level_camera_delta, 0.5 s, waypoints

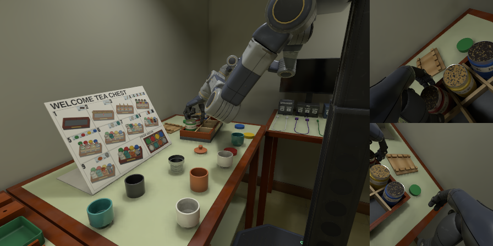R 164 215 1205, 0 100 0, -99 0 10, 67, tips 15 6 124, 24 88 125, 6 88 125, -10 40 66, -21 39 59. L 47 291 984, 0 100 0, 87 0 -50, 58, tips 14 -9 125, 24 -82 125, 6 -83 126, -10 -41 58, -22 -41 52. Base. Camera 368, -1 30 95, 100 3 0

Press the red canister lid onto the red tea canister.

R503505371500468500499t500500500i500500500m500500500r500500500l500500500 L481430468500510500509t501504500i500495500m500495500r500501507l501502506
